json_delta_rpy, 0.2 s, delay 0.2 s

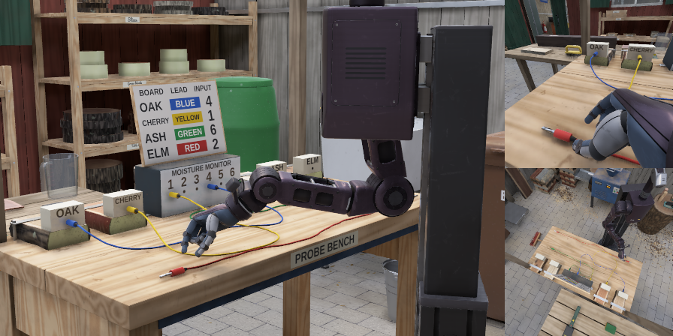R 394 -63 43, 31 56 -77, 85 -52 -3, 17, tips 13 19 105, 13 60 105, 5 37 62, -8 34 55, -18 33 50. Base. Camera -19 1269 478, 21 -96 -19, -98 -21 0

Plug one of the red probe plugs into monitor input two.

{"arm": {"position": {"x": 7.1, "y": 11.3, "z": -8.4}, "rotation": {"roll": 0.1, "pitch": 0.0, "yaw": -0.3}}}
